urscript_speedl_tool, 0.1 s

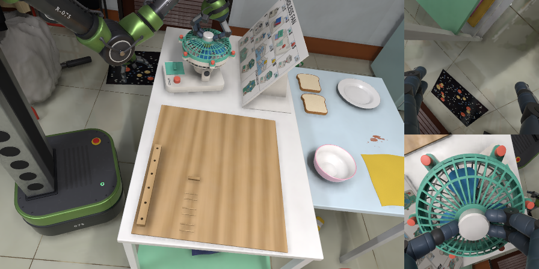R 90 591 889, -6 100 2, -93 -7 36, 31, tips 0 -22 126, 12 25 129, -12 26 130. L -227 1023 1181, 32 92 22, -76 39 -52, 126, tips 0 75 145, 12 -74 147, -12 -74 147. Base. Camera 1578, 9 79 61, 99 -11 0

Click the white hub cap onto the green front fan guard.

speedl(in_tool([0.000, 0.003, -0.039, 0.00, 0.00, 0.00]), a=5) # right
rq_move(223) # right
set_thumb([0.000, 0.013, -0.005]) # right
set_index([0.000, 0.000, 0.000]) # right
set_middle([0.000, 0.000, 0.000]) # right
speedl(in_tool([0.000, 0.000, 0.000, 0.00, 0.00, 0.00]), a=5) # left
rq_move(0) # left
set_thumb([0.000, 0.000, 0.000]) # left
set_index([0.000, 0.000, 0.000]) # left
set_middle([0.000, 0.000, 0.000]) # left
set_base([0.000, 0.000, 0.00])
